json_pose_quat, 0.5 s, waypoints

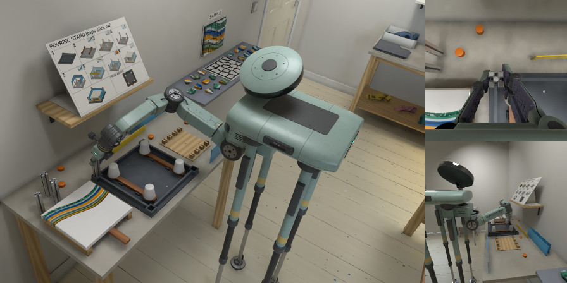R 706 406 937, 49 -1 -87, -1 -100 1, 23. Base. Camera -291 1235 2085, 36 -70 -62, -84 -53 11
{"arm": {"position": [0.706, 0.406, 0.937], "rotation": [0.006, 0.967, -0.002, 0.254], "gripper": 0.023}, "base": [0.000, 0.000, 0.000]}

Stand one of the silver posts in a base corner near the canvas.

{"arm": {"position": [0.706, 0.406, 0.934], "rotation": [0.006, 0.967, -0.002, 0.255], "gripper": 0.042}}
